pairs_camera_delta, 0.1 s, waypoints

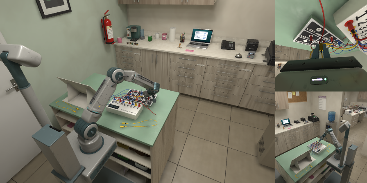R 79 40 1453, -25 31 92, -91 24 -33, 12. Base. Camera 996, -6 -81 -58

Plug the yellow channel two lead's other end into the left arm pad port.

position x=+3 y=+23 z=+16 rotation rx=+0.2 ry=-0.1 rz=-1.4 grip=-12 | base forward=+0 left=+0 turn_left=+0.0
